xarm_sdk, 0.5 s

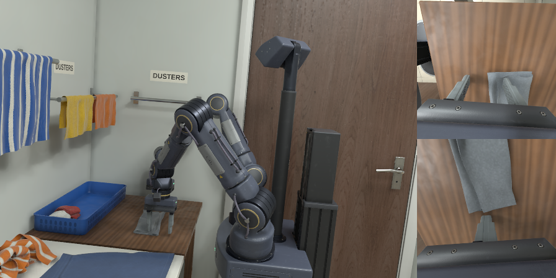R 443 -219 27, 0 0 -100, 100 -6 0, 0. L 387 25 23, -2 0 -100, 100 -6 -2, 66. Base. Camera 131 1373 552, 8 -99 -13, -99 -9 8
right.set_servo_cartesian([443.2, -218.6, 26.5, 179.9, 0.2, 86.6])
right.set_gripper_position(0)
left.set_servo_cartesian([387.4, 25.5, 22.5, -178.9, 0.1, 86.5])
left.set_gripper_position(511)
base.move(0.0, 0.0, 0.0)

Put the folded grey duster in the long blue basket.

right.set_servo_cartesian([443.9, -217.7, 35.2, 180.0, 0.2, 82.6])
left.set_servo_cartesian([388.3, 26.2, 32.0, -179.4, 0.2, 83.0])
base.move(-0.1, -0.1, 0.0)
